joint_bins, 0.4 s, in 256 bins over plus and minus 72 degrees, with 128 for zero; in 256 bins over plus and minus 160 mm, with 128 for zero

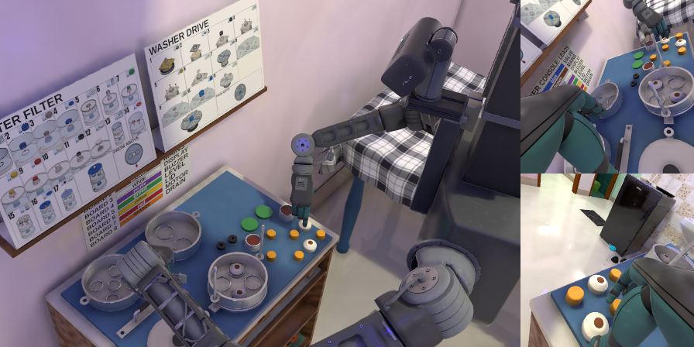R joints 36 59 -64 86 107 -69 -89, 396 -298 61, -14 -1 -99, -20 98 2, 32, tips 14 14 124, 15 79 125, 7 44 74, -10 41 66. L joints 51 40 -46 79 86 -74 -50, 602 213 245, 0 0 -100, -29 96 0, 96, tips 15 12 123, 21 -106 124, 4 -106 125, -13 -107 122. Torso joints 457. Base. Camera 156 933 1390, 23 -69 -68, -93 -37 7

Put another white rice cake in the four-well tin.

126 124 127 121 126 130 124 85 128 128 128 128 128 128 128 128 128 128 128 128 128 128 128 128 128 128 128 255 128 128 128 128 128 128 128 128 128 128 128 128 128 128 128 128
